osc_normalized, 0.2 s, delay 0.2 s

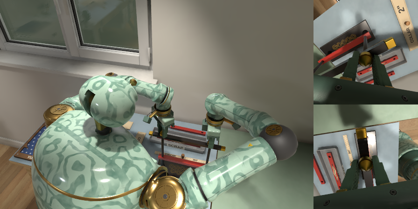R 466 -171 262, 0 -2 -100, -89 -45 1, 26. L 388 25 263, 1 1 -100, 36 93 1, 26. Base. Camera -201 -424 1032, 60 49 -64, 62 -78 -1

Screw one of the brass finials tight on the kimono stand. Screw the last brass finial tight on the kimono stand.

[0.000, 0.003, 0.001, -0.007, -0.003, -0.003, 0.08, 0.000, 0.002, 0.002, 0.008, -0.005, 0.003, 0.08, 0.000, 0.000, 0.000]
